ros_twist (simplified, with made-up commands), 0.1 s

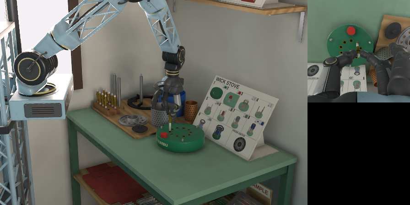R 615 212 961, -3 5 -100, -51 86 6, 5, tips 0 -16 175, 30 94 176, 0 12 177, -30 95 176. Base. Camera 386 -1726 1717, 7 94 -34, 100 -8 1

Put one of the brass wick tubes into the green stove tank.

twist: {linear: {x: 0.000, y: 0.000, z: -0.047}, angular: {x: 0.00, y: 0.00, z: 0.00}}
gripper: {position: 0.000}
thumb: {thumb_x: 0.000, thumb_y: 0.000, thumb_z: 0.000}
index: {index_x: 0.000, index_y: 0.000, index_z: 0.000}
middle: {middle_x: 0.000, middle_y: 0.000, middle_z: 0.000}
ring: {ring_x: 0.000, ring_y: 0.000, ring_z: 0.000}
cmd_vel: {linear: {x: 0.000, y: 0.000}, angular: {z: 0.00}}
